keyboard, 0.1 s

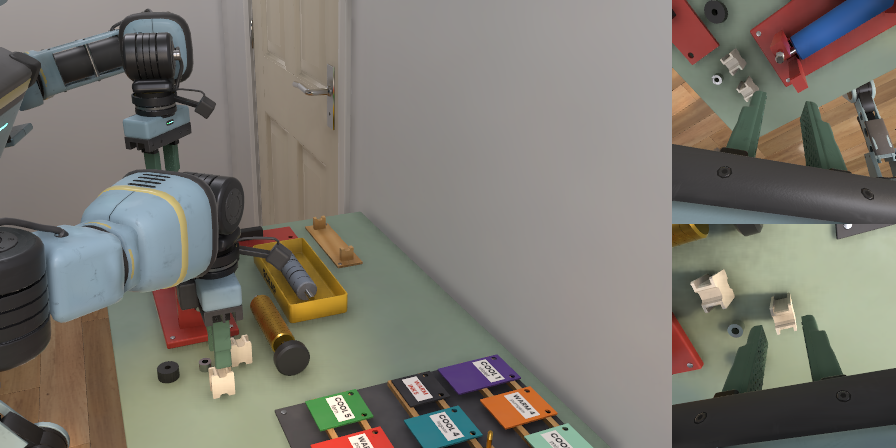R -152 512 737, 0 100 0, 35 0 -94, 32. L -282 395 1043, 1 100 0, -40 1 -92, 32. Base. Camera 1381, 0 41 91, 100 0 0

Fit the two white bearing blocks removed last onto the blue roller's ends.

L> a9 f13 w18 q10
